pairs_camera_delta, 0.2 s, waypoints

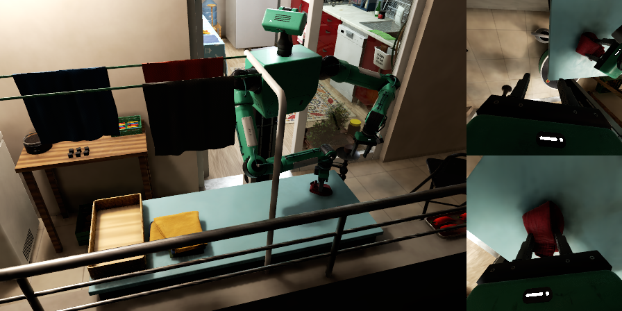R 454 159 1832, -1 82 58, -20 56 -80, 44. L 649 -6 1820, -18 81 56, -98 -10 -16, 59. Base. Camera 2013, 1 -82 -58

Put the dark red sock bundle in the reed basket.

R: position x=+0 y=+2 z=+2 | L: position x=+0 y=+0 z=+0 | base forward=+0 left=+0 turn_left=+0.0
